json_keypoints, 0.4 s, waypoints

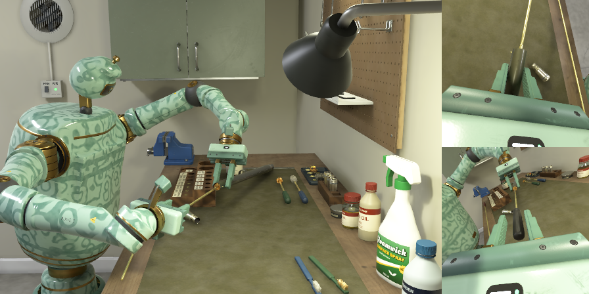R 525 -332 1044, 9 99 -11, 98 -10 -15, 34. L 551 -22 1013, -3 -63 -78, -100 7 -1, 28. Base. Camera 892 -1304 1397, -25 95 -20, 97 26 -1
{"right": {"points": [514.5, -450.7, 1057.6, 498.3, -329.2, 1048.0, 551.4, -334.8, 1039.8]}, "left": {"points": [554.8, 52.9, 1106.5, 526.9, -20.6, 1012.8, 574.4, -24.0, 1013.4]}, "base": [0.0, 0.0, 0.000]}

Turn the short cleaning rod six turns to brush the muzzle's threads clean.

{"right": {"points": [512.7, -450.6, 1060.2, 504.1, -332.6, 1026.4, 543.8, -331.6, 1063.0]}, "left": {"points": [554.0, 53.3, 1109.0, 539.8, -21.4, 1015.5, 559.8, -22.8, 1015.8]}}
